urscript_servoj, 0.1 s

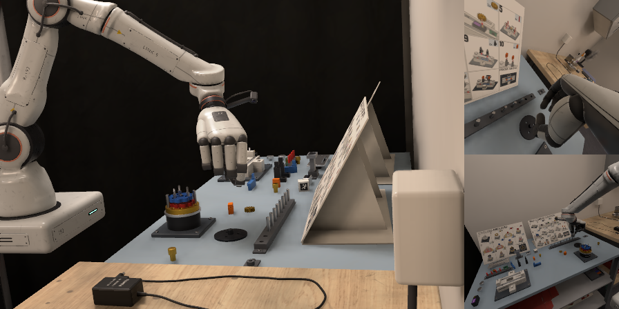R joints -16 18 109 -71 68 91, 626 -1 113, 3 -10 -99, 44 -89 10, 3, tips 24 49 155, 25 84 157, 9 62 105, -14 57 94, -30 56 84. Torso joints 506. Base. Camera 948 -1182 424, -26 95 -19, 96 25 -9
servoj([-0.2723, 0.3055, 1.9031, -1.2409, 1.1876, 1.5917])
rq_move(250)
set_thumb([0.024, 0.049, 0.155])
set_index([0.025, 0.084, 0.157])
set_middle([0.009, 0.062, 0.105])
set_ring([-0.014, 0.057, 0.094])
set_little([-0.030, 0.056, 0.084])
set_torso([0.506])
set_base([0.000, 0.000, 0.0000])

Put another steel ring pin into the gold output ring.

servoj([-0.2266, 0.4283, 1.7813, -1.2592, 1.1682, 1.6174])
set_thumb([0.024, 0.049, 0.154])
set_index([0.025, 0.085, 0.156])
set_middle([0.009, 0.062, 0.106])
set_base([0.000, 0.000, -0.0001])
